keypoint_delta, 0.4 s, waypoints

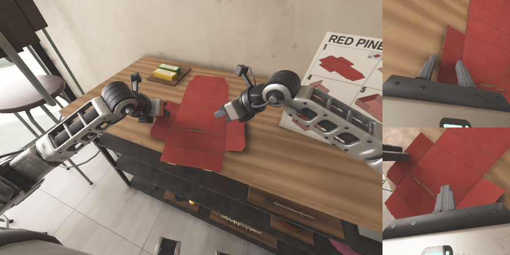R 92 333 373, -47 75 46, 75 6 66, 0. L -112 364 409, 24 76 60, 97 -15 -20, 46. Base. Head 11 47. Camera 1253, 0 73 68, 100 0 0

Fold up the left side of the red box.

R486532519470490470466488485 L480505505513492494542500492 B500500500
